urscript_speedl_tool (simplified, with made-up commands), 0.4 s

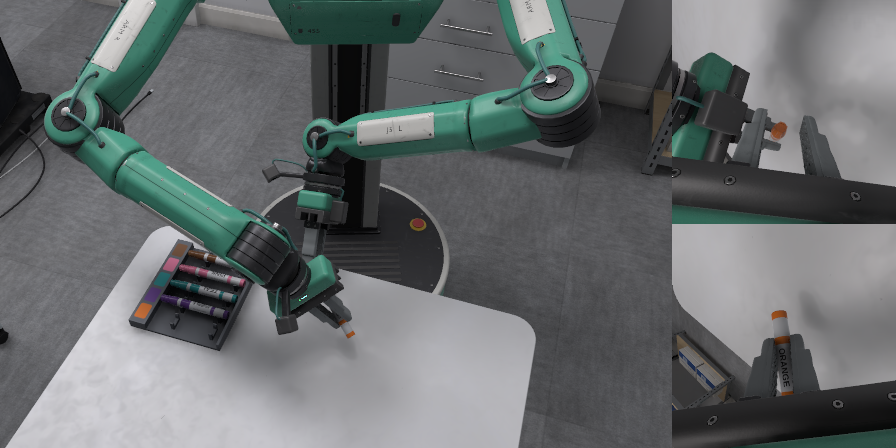R 8 950 647, 56 83 3, -80 56 -22, 13. L -39 908 722, -15 67 -73, 24 74 63, 32. Base. Camera 1026, 0 74 67, 100 0 0

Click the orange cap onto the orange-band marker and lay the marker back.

right: speedl(in_tool([-0.029, 0.087, -0.049, -0.04, 0.12, -0.60]), a=5)
right: rq_move(255)
left: speedl(in_tool([0.029, 0.046, -0.080, 0.00, 0.10, -0.02]), a=5)
left: rq_move(181)
set_base([0.000, 0.000, 0.000])
